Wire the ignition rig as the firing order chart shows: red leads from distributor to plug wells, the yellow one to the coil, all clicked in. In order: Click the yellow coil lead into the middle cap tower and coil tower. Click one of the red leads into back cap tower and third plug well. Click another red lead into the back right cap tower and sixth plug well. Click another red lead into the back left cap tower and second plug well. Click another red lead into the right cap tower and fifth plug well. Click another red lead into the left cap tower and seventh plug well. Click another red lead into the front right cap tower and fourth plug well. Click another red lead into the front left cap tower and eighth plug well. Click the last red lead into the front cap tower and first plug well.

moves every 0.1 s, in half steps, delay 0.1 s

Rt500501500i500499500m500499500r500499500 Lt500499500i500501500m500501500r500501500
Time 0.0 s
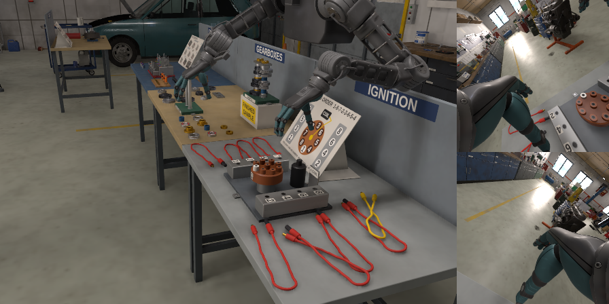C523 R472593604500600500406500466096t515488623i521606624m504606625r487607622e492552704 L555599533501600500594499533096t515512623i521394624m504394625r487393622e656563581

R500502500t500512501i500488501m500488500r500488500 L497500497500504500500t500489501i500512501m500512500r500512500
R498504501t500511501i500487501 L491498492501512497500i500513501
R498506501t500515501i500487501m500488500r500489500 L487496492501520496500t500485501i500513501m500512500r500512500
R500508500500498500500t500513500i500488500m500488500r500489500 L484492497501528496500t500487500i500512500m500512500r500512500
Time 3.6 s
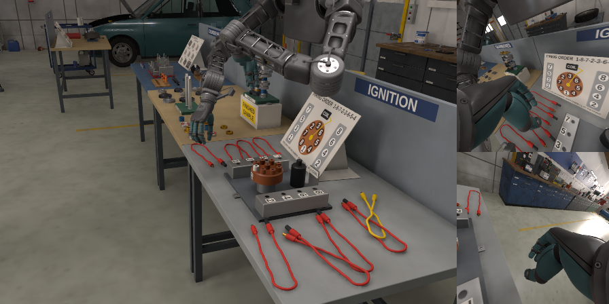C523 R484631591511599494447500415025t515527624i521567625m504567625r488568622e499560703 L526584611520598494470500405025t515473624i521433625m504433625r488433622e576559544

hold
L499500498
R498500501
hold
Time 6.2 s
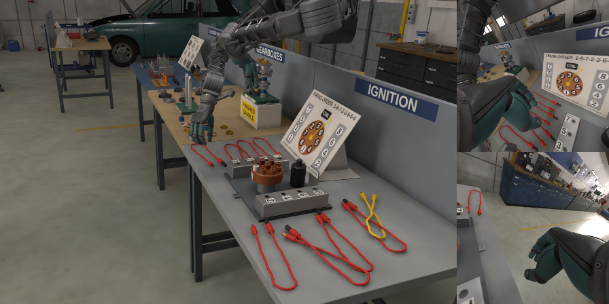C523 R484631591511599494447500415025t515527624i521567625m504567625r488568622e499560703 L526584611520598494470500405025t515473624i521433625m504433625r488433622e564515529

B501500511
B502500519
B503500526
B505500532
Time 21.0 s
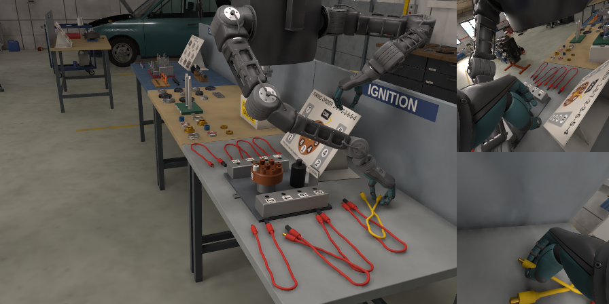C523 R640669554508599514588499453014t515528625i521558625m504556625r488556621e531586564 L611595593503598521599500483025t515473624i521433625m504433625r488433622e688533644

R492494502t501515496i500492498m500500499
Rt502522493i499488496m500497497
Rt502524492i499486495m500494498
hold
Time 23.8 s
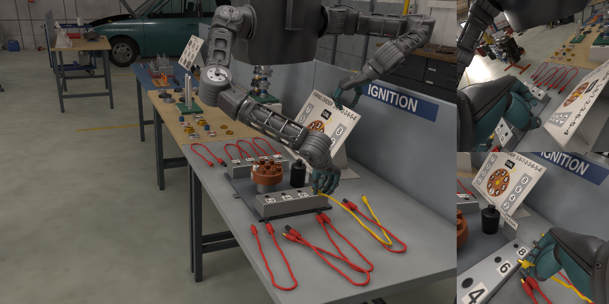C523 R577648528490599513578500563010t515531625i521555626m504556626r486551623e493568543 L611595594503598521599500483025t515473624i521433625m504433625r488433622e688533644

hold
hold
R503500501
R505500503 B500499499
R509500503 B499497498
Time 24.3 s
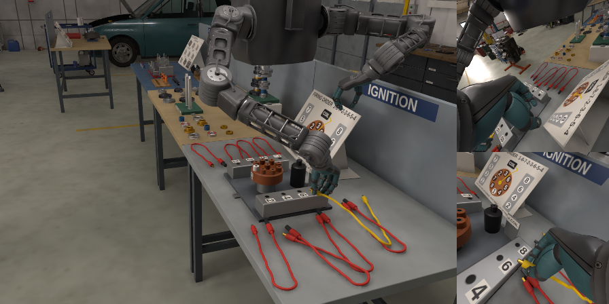C523 R577648528489599513578500563010t515531625i521555626m504556626r486551623e493568543 L611595594503598521599500483025t515473624i521433625m504433625r488433622e688533644

R513500502500498500500 B499495497
R516500505e518496496 B499493497
R523500505 B499492496
R528500508500498500500 B499491495
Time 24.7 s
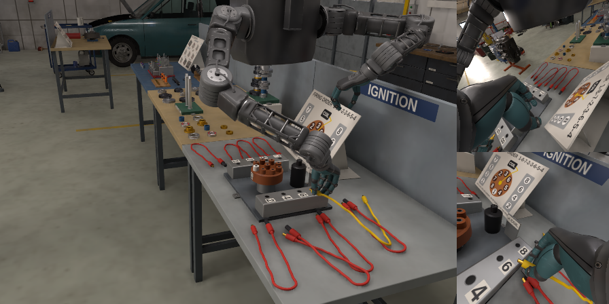C523 R577648528489599513577500563010t515531625i521555626m504556626r486551623e493568542 L609595592504598521598500483025t515473624i521433625m504433625r488433622e685533642

R531500511 B499489494
R537498509499498498500 B498488493
R537498511499498498500 B498486492
R538502515500496500500 B498485492
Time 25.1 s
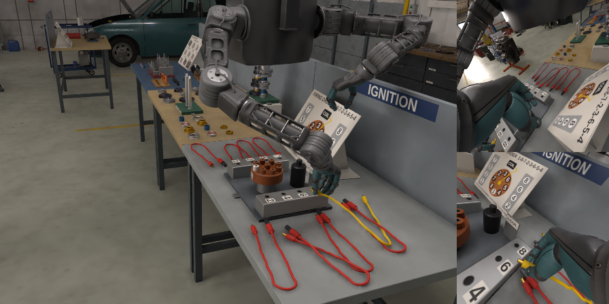C523 R577648528490599513578500563010t515531625i521555626m504556626r486551623e492569542 L603595590504598521598500481025t515473624i521433625m504433625r488433622e681533638

R544500513 B498485492
R547500514500496500500 B498484491
R548500518 B499483490
R547498516498496501500e545498502 B499483490
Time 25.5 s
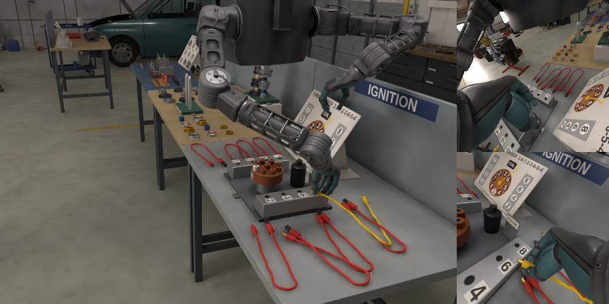C523 R578648528490599513577500563010t515531625i521555626m504556626r486551623e492570542 L596595587504598521598500479025t515473624i521433625m504433625r488433622e674533632

R547498516498496501500e545496502 B498483490
R550500519499496498500e547498503 B498482491
R550502519499496498500 B499482491
R547500514 B499482490
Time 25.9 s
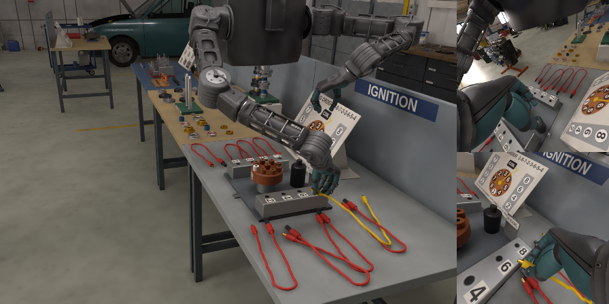C523 R577648529490599513577500563010t515531625i521555626m504556626r486551623e492569542 L587595583505598520597500476025t515473624i521433625m504433625r488433622e667533626

R548500518500496500500 B499483490
R547500521 B499483491
R545500517500496500500 B499484491
R543498515 B499485491
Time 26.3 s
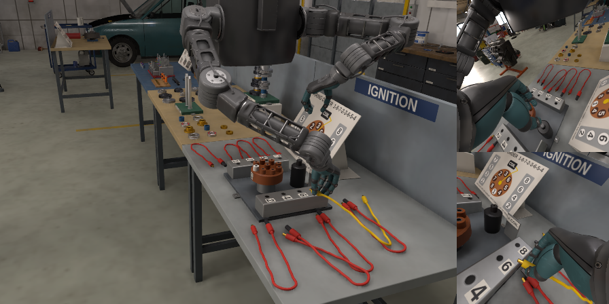C523 R577648528490599513578500563010t515531625i521555626m504556626r486551623e492570543 L579595579506598520596500473025t515473624i521433625m504433625r488433622e660533620

R539500517500496500500 B500486492
R536500513 B500487493
R533500512 B499488494
R529500512498498501500 B499489494
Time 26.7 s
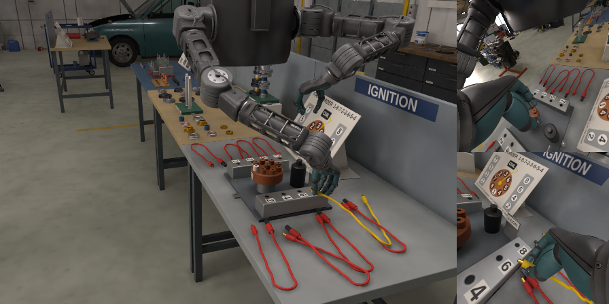C523 R577648528490599513578500563010t515531625i521555626m504556626r486551623e494569545 L573595576506598520596500471025t515473624i521433625m504433625r488433622e654533616

R525500511 B500491495
R521498506 B500492496
R516500505 B500494497
R511502507500498500500 B500495497
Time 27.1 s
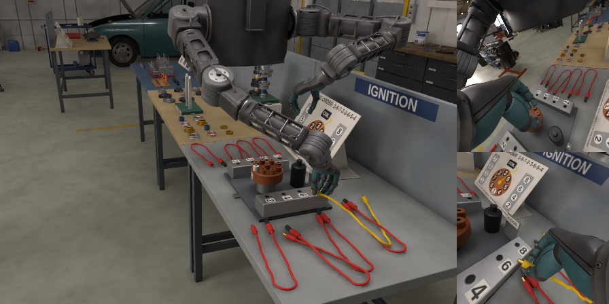C523 R577648528489599512578500563010t515531625i521555626m504556626r486551623e494569546 L568595574506598520595500470025t515473624i521433625m504433625r488433622e651533613

R509500503
hold
hold
R500500500
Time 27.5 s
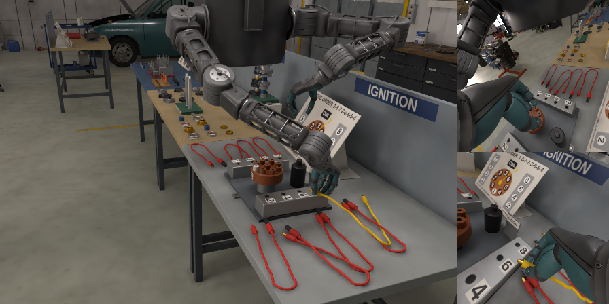C523 R577648528489599512578500563010t515531625i521555626m504556626r486551623e495569547 L567595574506598520595500469025t515473624i521433625m504433625r488433622e650533612

hold
hold
hold
L501490502497496497500t500501500i500499500m500498500r500498500
L503480503494492494500
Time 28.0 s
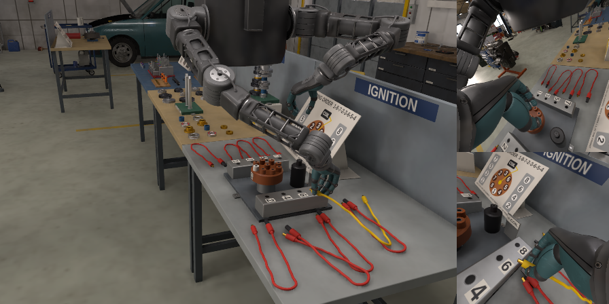C523 R577648528489599512578500563010t515531625i521555626m504556626r486551622e495569547 L567595574507598519595499470025t515473624i521433625m504433625r488432622e650533613

L505478496491484490500r500499500
L506484487487478487500t500501500
L506490481482472485500
L507494477479470482500
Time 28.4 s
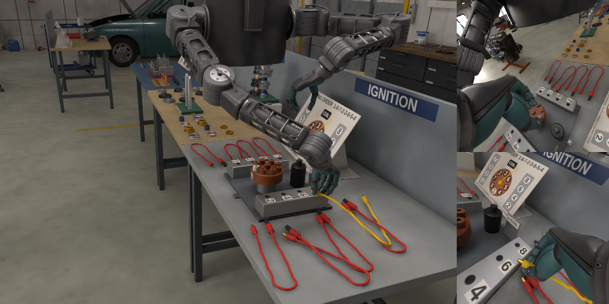C523 R577648528489599512578500563010t515531625i521555626m504556626r486551622e495569547 L568591572512598514598491482027t515474624i521432625m504431625r488431622e652529616

L510498472479470482500
L511498469478470484500
L512500467476470485500e502478508
L516504465476470485500
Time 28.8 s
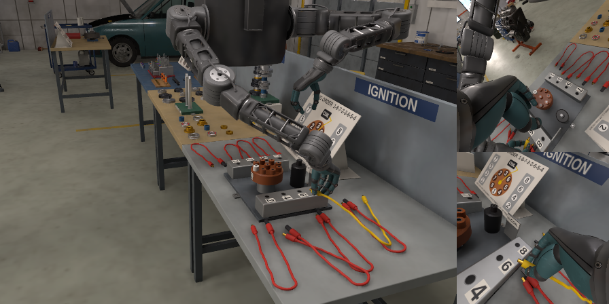C523 R577648528489599512578500563010t515531625i521555626m504556626r486551622e495569547 L571591566522597503597478505028t515475624i521432625m504431625r488431622e653525618

L517504463476472485500
L517506461475472487500
L519506460473472488500
L520508458471472488500
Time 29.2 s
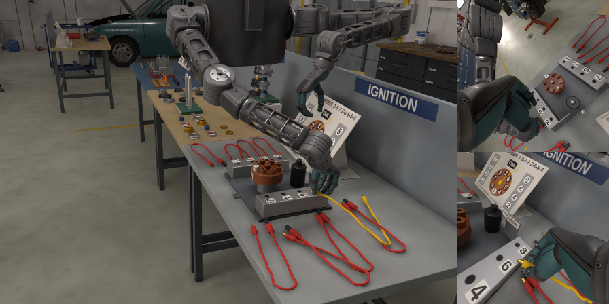C523 R577648528489599512578500563010t515531625i521555626m504556626r486551622e495569547 L575592558533594492591471529028t515475624i521432625m504431625r488431622e653523618

L521508455472474490500
L523510455470474491500
L525510454470476491500
L526510451468476492500e498510494
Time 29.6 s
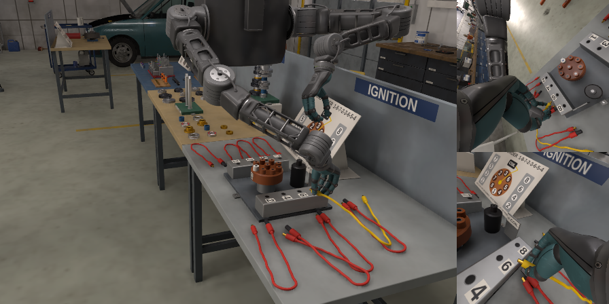C523 R577648528489599512578500563010t515531625i521555626m504556626r486551622e495569547 L580594548542589481581473552028t515475624i521432625m504431625r488431622e653525618

L527510449466478492500
L529510446464480493500
L529510446465482495500
L530510444463482495500
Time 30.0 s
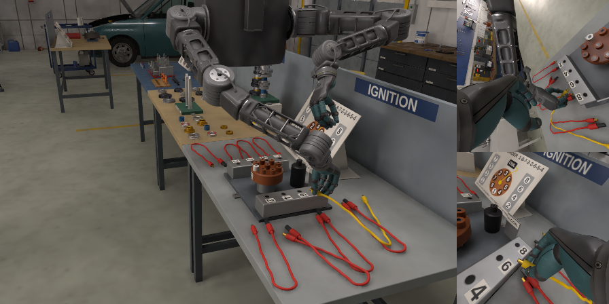C523 R577648528489599512577500563010t515531625i521555626m504556626r486551622e495569547 L586595537550580468571483569028t515475624i521432625m504431625r488431622e652529617

L531510441461486496500
L533512441461490496500e497532499
L535514438460494499500
L534518436458500501500
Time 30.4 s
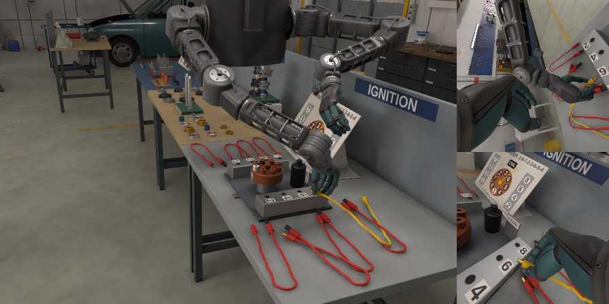C523 R577648528489599512578500563010t515531625i521555626m504556626r486551622e495569547 L593597525556569454563500577028t515475624i521432625m504431625r488431622e652536616

L535526438461508504500
L532534443466518507500
L526546458480528511500
L517558475496534514500
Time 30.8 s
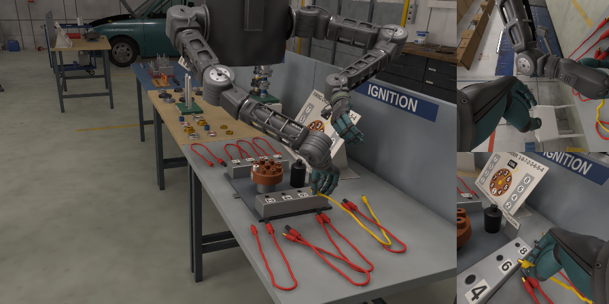C523 R577648528489599512578500563010t515531625i521555626m504556626r486551622e495569547 L599602512550557435568521570028t515475624i521432625m504431625r488431622e652545620

L513564496511534515500e505512522
L509566510520532515500e504502513
L510564518526528515500
L512566523530524513500
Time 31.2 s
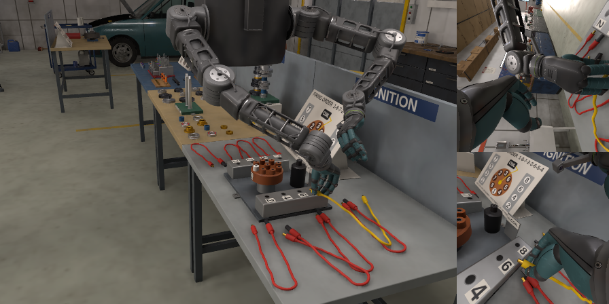C523 R577648528489599512578500563010t515531625i521555626m504556626r486551622e495569547 L601616512528566431580524555028t515475624i521432625m504431625r488431622e653546624

L513564527533522512500
L514562529535520512500
L516560530535518512500
L518560534537516509500
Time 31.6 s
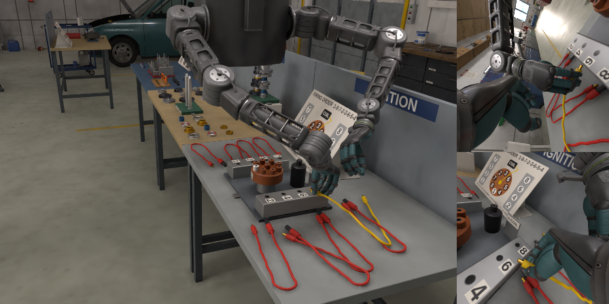C523 R577648528489599512578500563010t515531625i521555626m504556626r486551622e495569547 L602629518512582445586520548028t515475624i521432625m504431625r488431622e652542620

L520558536539514508500
L522556535538514507500
L525556538540514506500
L526556540539514504500e478502459
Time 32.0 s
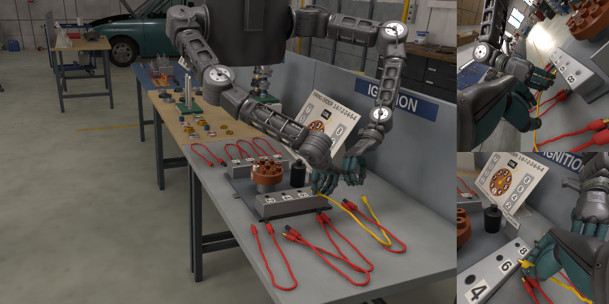C523 R577648528489599512578501563010t515531625i521555626m504556626r486551622e495569547 L606641526502594467590513543028t515475624i521432625m504431625r488431622e649538611

L530550539539512504500e478512465
L528550539539510502500e479524473
L527544537536510501500e479530475
L524544534534510501500e479536480
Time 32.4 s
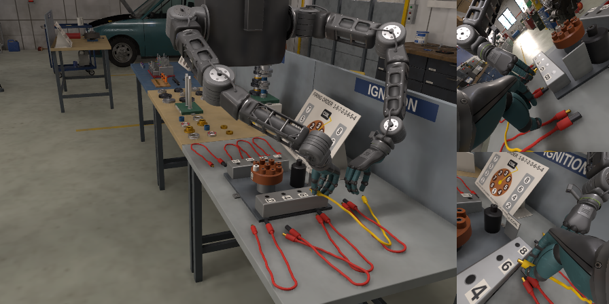C523 R577648528489599512578500563010t515531625i521555626m504556626r486551622e495568547 L611652535497600493593505537028t515475624i521432625m504431625r488431622e645542605

L519538525525508500500e480534485
L513530515516504499500e485532492
L506518506508502499500
hold
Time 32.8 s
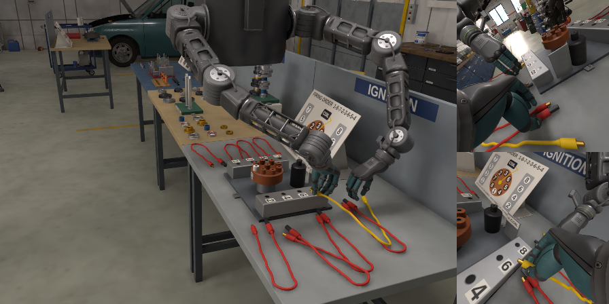C523 R577648528489599512578500563010t515531625i521555626m504556626r486551622e495569547 L615659540497600509594500534028t515475624i521432625m504431625r488431622e642549603

hold
L499500498
hold
L500512500
L501530502
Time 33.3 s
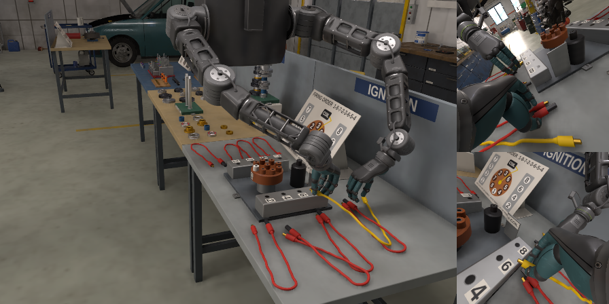C523 R577648528489599512578500563010t515531625i521555626m504556626r486551622e495569547 L615659540497599510594500533028t515475624i521432625m504431625r488431622e641549603

L497538503500498500500
L492532501
L486520496
L480514492
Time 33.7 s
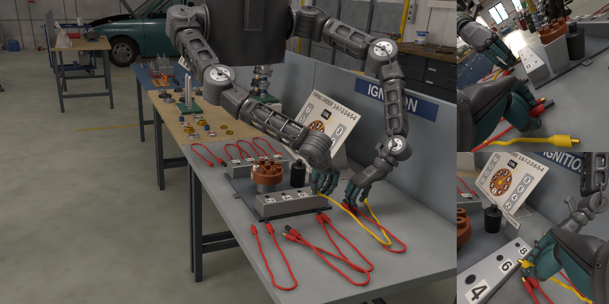C523 R577648528489599512578500563010t515531625i521555626m504556626r486551622e495569547 L614666541497599510594500534028t515475624i521432625m504431625r488431622e639554602

L484512495
L496514501
L504518505i500496501
L504520505i500494501m500497502
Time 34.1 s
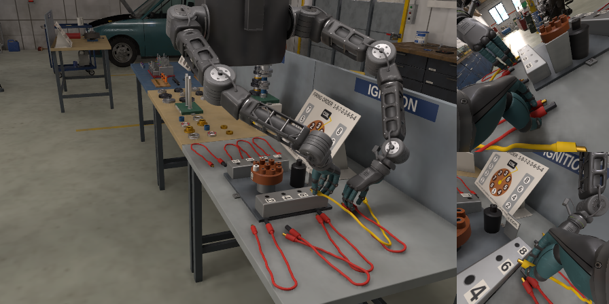C523 R577648528489599512578500563010t515531625i521555626m504556626r486551622e495569547 L613668540496599509594500534026t515475624i521434625m504433624r488431622e638556601

L497514505i500496501
Li500499500
hold
hold
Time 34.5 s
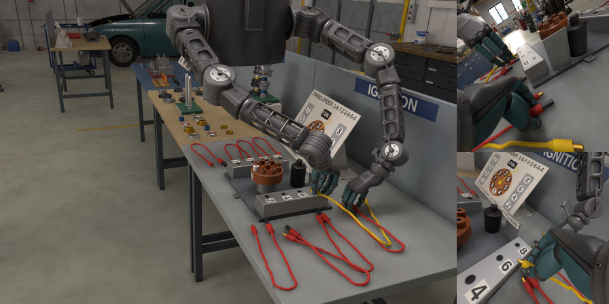C523 R577648528489599512578500563010t515531625i521555626m504556626r486551622e495569547 L612670540496599510594500534028t515475624i521431625m504431626r488431622e637557601

L500504500
L500506500
L500506500
Lm499500500
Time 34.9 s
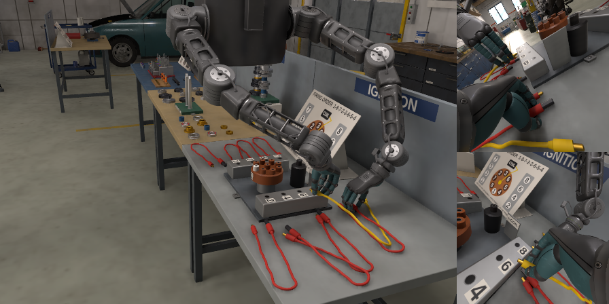C523 R577648528489599512578500563010t515531625i521555626m504556626r486551622e495569547 L612670540496599510594500534028t515475624i521432625m504432625r488431622e637557601

Li500500501
hold
Lm500499500
hold
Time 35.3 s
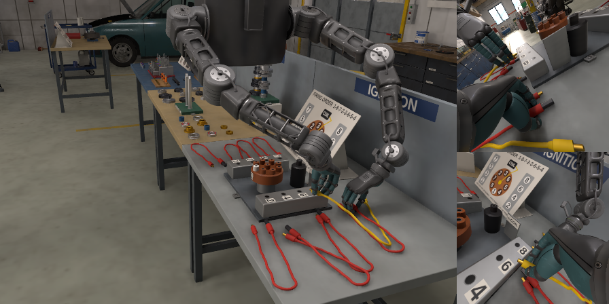C523 R577648528489599512578500563010t515531625i521555626m504556626r486551622e495569547 L612670540496599509594501534027t515475624i521432626m504432625r488431622e637557601

L500506500t500495500i500508499m500504500r500505500
L500510500m500503501
Lm500503501r500505500
L503510503t500496500i500505500m500503501r500505500
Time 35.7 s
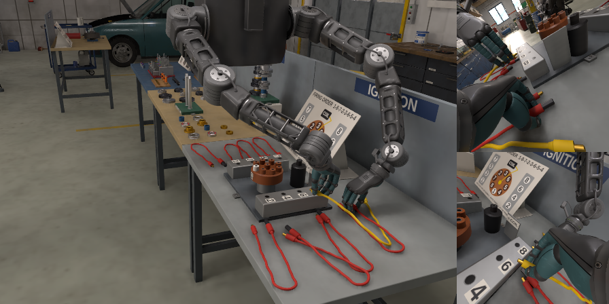C523 R577648528489599512578500563010t515531625i521555626m504556626r486551622e495568547 L612670540496599509594501534020t515472624i521439625m504435624r488436622e636558601

Lt500498500i500499500m500503501r500505500
Lt500501500i500499500m500503501r500505500
Lm500504501r500505500
Lr500505500
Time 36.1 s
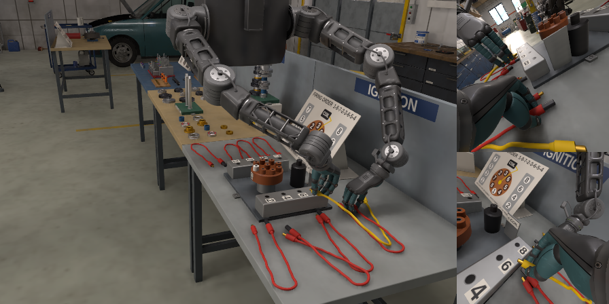C523 R577648528489599512578500563010t515531625i521555626m504556626r486551622e495569547 L612670540496600509594501534019t515472625i521438625m505437625r488442622e636558601

L510500505501502497500m499504501r500505500
L516482505503504495500m499504501r500506500
L533464504503512491500m500505500r500506500
L552454498502520487500t500499500m500506499r500506500e515468501
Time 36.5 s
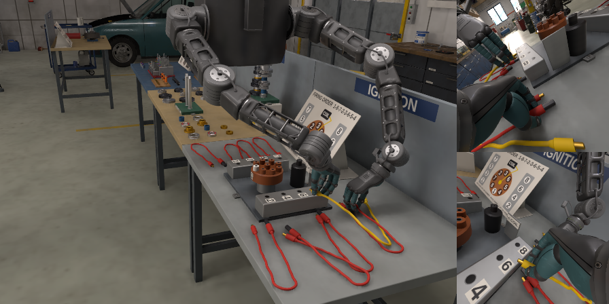C523 R577648528489599512577500563010t515531625i521555626m504556626r486551622e495569547 L614668540498599510595499532018t515472625i521438625m504441626r487447622e638554601

L571464498503526484500m500506499r500505499
L583480498503530482500t500489498i500505499m500503499r500497499
L582500500505532482500t501480494i499510497m501504497e480516485
L577520498503530482500t502473491i499514495m501507496r500496500
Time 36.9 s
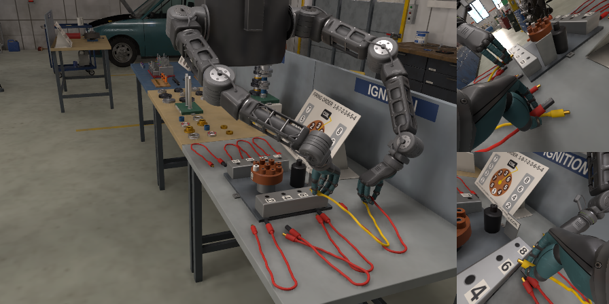C523 R577648528489599512578500563010t515531625i521555626m504556626r486551622e495569547 L629662540511599510598488513014t516471625i521440625m504443626r487450621e637553600

L559536500504522486500
L535542499501514491500
L516536499501508496500
Lr500501500
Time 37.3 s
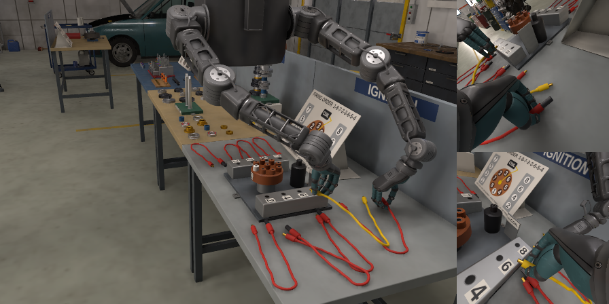C523 R577648528489599512578500563010t515531625i521555626m504556626r486551622e495569547 L639669540520598510598480499009t515466623i521441625m504443626r487447622e629563596

hold
L502502499
hold
Lm500508497
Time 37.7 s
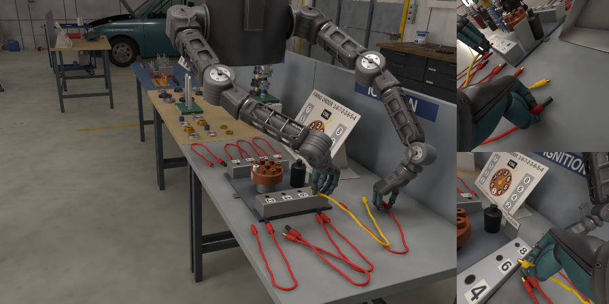C523 R577648528489599512578500563010t515531625i521555626m504556626r486551622e495569547 L640670540520597510598480498008t515466623i521441625m504444625r487448622e628563595

Lt501487496i500506498m500503499r500496500
Lt500500499i500496500m500493500r500492500
Lt500509501i500490501m500491500r501487500
Lt500510501i500489501m500490500r501491499
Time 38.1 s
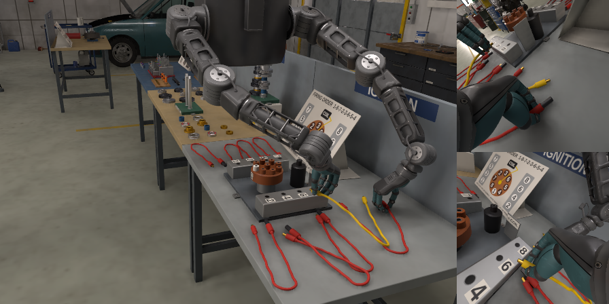C523 R577648528489599512578500563010t515531625i521555626m504556626r486551622e495569547 L640670540521597510598479498012t515467623i521439625m504441624r487443622e628563595

Lt500511501i500489501m500487501r500490500
Lt500505500i500490500m500488501r500493500
Lt500501500i500490501m500489502
hold
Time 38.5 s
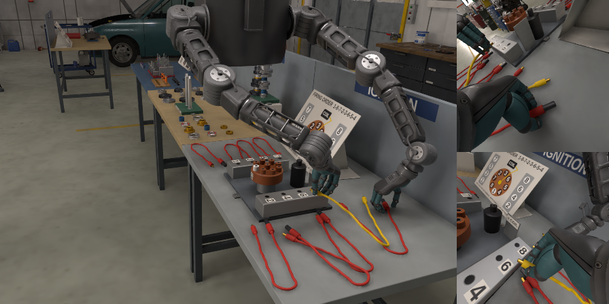C523 R577648528489599512578500563010t515531625i521555626m504556626r486551622e495569547 L641669540521597510598479498032t515477624i521430624m504431624r488431621e628563595

hold
hold
L492500502
L494494502i501495501m499494503
L497480503i501497501
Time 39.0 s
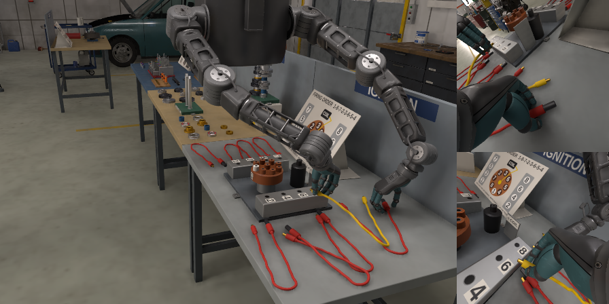C523 R577648528489599512578500563010t515531625i521555626m504556626r486551622e495569547 L640669540520597510598480498034t515477624i521426626m504428625r488430621e629562596

L499466503i500503500
L500454500i500505500m500503500
L500454500m501506498
L500470500
